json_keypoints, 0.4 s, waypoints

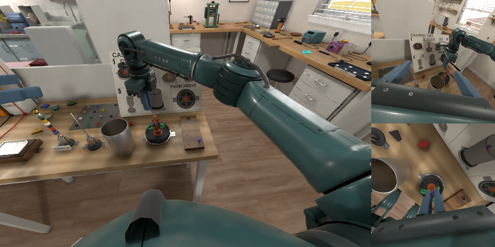R 555 37 144, -1 -1 -100, 84 -54 -1, 7. L 452 278 313, 70 -65 -29, -68 -74 2, 110. Base. Camera 109 -16 461, 70 -15 -70, -21 -98 0
{"right": {"points": [556.2, 37.2, 264.0, 543.1, 44.0, 144.1, 566.2, 29.1, 143.9]}, "left": {"points": [367.6, 356.0, 347.2, 407.7, 229.9, 313.9, 495.6, 325.6, 311.2]}, "base": [0.0, 0.0, 0.000]}

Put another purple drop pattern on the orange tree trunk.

{"right": {"points": [551.2, 56.1, 243.1, 537.7, 55.0, 123.4, 554.0, 43.4, 123.4]}, "left": {"points": [367.7, 355.3, 347.3, 407.6, 229.1, 314.1, 495.7, 324.7, 311.4]}, "base": [0.0, -0.1, 0.000]}
